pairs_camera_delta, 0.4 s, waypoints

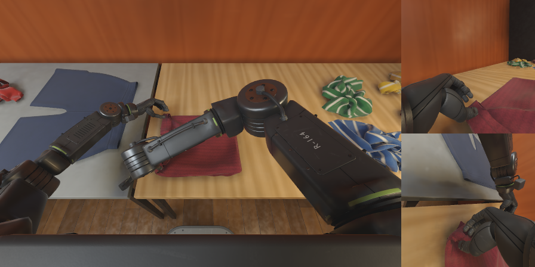R -149 106 582, 29 54 79, -54 -59 60, 19, tips 12 24 105, 18 55 105, 3 55 105, -11 56 102, -23 57 92. L -151 -86 702, 72 39 58, -33 92 -20, 19, tips 12 -24 105, 18 -55 105, 3 -55 105, -11 -55 102, -23 -57 92. Base. Head 0 56. Camera 1371, 0 -56 -83

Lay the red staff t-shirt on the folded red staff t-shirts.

R: position x=-1 y=-2 z=-2 rotation rx=+0.2 ry=-0.2 rz=+0.1 grip=+6 thumb thumb_x=+0 thumb_y=-2 thumb_z=+0 index index_x=+0 index_y=+3 index_z=+0 middle middle_x=+0 middle_y=+3 middle_z=+0 ring ring_x=+0 ring_y=+3 ring_z=+0 little little_x=+0 little_y=+3 little_z=+0 | L: position x=-2 y=-2 z=-2 grip=+6 thumb thumb_x=+0 thumb_y=+3 thumb_z=+0 index index_x=+0 index_y=-3 index_z=+0 middle middle_x=+0 middle_y=-3 middle_z=+0 ring ring_x=+0 ring_y=-3 ring_z=+0 little little_x=+0 little_y=-3 little_z=+0
